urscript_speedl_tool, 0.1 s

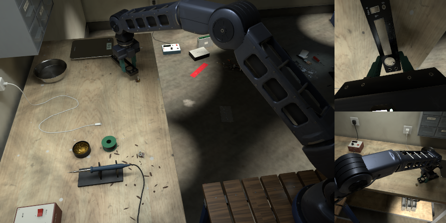R -179 768 977, 0 100 0, 78 0 63, 46. Camera 823, 0 74 67, 100 0 0

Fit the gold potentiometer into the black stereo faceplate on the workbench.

speedl(in_tool([-0.056, 0.005, 0.023, 0.00, 0.00, 0.00]), a=5)
rq_move(174)
